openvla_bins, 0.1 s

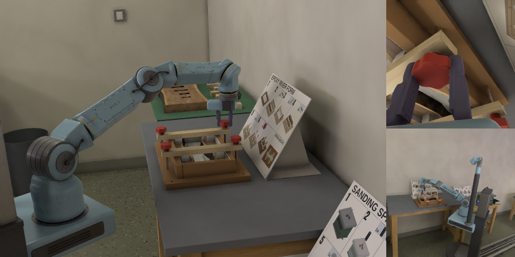R 134 -21 1925, 5 95 31, 97 3 -24, 32. Base. Camera 693, -5 -95 -31

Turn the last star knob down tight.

126 129 126 130 169 141 2 128 128 128
